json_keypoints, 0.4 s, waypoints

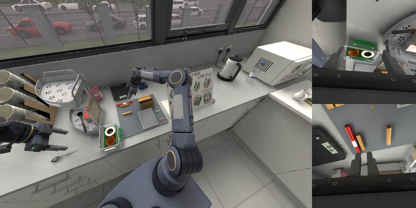R 634 -210 115, 16 44 -88, -92 38 2, 12. L 465 202 195, -5 -42 -91, 99 -12 0, 80. Base. Head -35 49. Camera 38 -46 697, 54 -38 -75, -58 -81 0
{"right": {"points": [614.6, -262.4, 221.4, 648.9, -216.2, 114.9, 619.4, -203.9, 115.5]}, "left": {"points": [471.1, 251.8, 303.4, 514.5, 195.6, 194.5, 415.2, 207.6, 194.7]}, "base": [0.0, 0.0, 0.000], "head": [-0.619, 0.850]}

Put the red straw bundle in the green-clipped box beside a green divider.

{"right": {"points": [638.5, -283.8, 219.2, 668.0, -233.2, 113.3, 637.1, -225.1, 113.3]}, "left": {"points": [470.6, 252.3, 303.5, 514.0, 196.0, 194.7, 414.7, 208.0, 194.8]}, "base": [0.1, -0.1, 0.000]}
